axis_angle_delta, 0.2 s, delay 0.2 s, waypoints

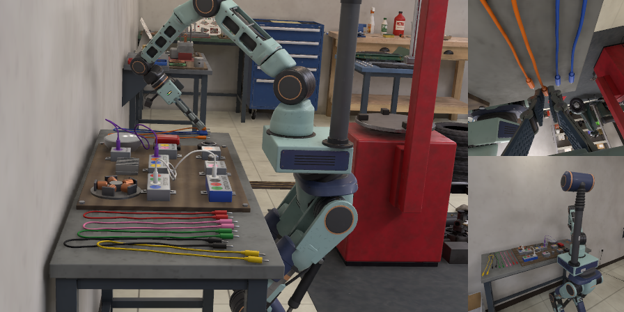R 292 -311 47, -69 0 -72, 5 -100 -5, 11. Base. Camera 440 2002 548, -12 -96 -25, -99 10 5

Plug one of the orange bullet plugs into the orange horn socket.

position: -0.3 1.2 6.5; rotation: 0.61 -0.51 0.60 16.3; gripper: 0.0
base: 0.0 0.0 0.0
